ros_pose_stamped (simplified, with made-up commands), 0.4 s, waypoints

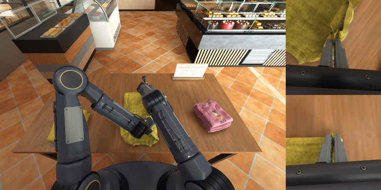R 754 -57 855, 62 -26 -74, 1 -94 34, 4. L 378 -33 925, 46 -23 -86, 50 -73 46, 3. Base. Head 0 49. Camera 52 0 1592, 66 0 -75, 0 -100 0
right_pose: {position: {x: 0.7537, y: -0.0570, z: 0.8550}, orientation: {x: 0.931, y: 0.060, z: 0.323, w: 0.160}}
right_gripper: {position: 0.0037}
left_pose: {position: {x: 0.3784, y: -0.0334, z: 0.9248}, orientation: {x: 0.912, y: 0.313, z: 0.185, w: 0.191}}
left_gripper: {position: 0.0030}
base: {forward: 0.0000, left: 0.0000, turn_left: 0.000}
head: {pan: 0.000, tilt: 0.850}

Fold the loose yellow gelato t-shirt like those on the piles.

right_pose: {position: {x: 0.7535, y: -0.0407, z: 0.8436}, orientation: {x: 0.918, y: 0.074, z: 0.337, w: 0.196}}
right_gripper: {position: 0.0016}
left_pose: {position: {x: 0.3788, y: 0.0094, z: 0.8863}, orientation: {x: 0.876, y: 0.394, z: 0.170, w: 0.221}}
left_gripper: {position: 0.0000}
base: {forward: -0.0001, left: -0.0001, turn_left: 0.000}
head: {pan: 0.002, tilt: 0.850}
